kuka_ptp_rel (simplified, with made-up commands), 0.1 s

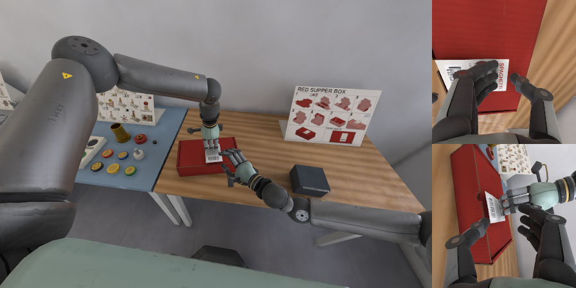R joints 52 50 -100 126 26 -24 64, 491 23 130, 65 73 -21, 34 -4 94, 55, tips 0 -35 145, 23 33 146, 0 37 146, -23 33 146. L joints 109 16 -123 89 -62 11 -3, 600 105 103, 14 4 -99, 96 24 14, 20, tips 0 20 145, 23 -19 147, 0 -18 147, -23 -18 147. Torso joints 687. Base. Camera 131 10 632, 66 9 -75, 14 -99 0

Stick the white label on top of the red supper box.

R: PTP_REL {A1 0.95, A2 3.43, A3 0.09, A4 -0.92, A5 -1.34, A6 6.36, A7 -0.54}
R: GRIP(62.7)
R: SET_middle({middle_x 0.0, middle_y -1.9, middle_z 0.0})
L: PTP_REL {A1 0.24, A2 0.47, A3 0.63, A4 2.61, A5 -0.45, A6 -1.00, A7 1.86}
L: GRIP(22.0)
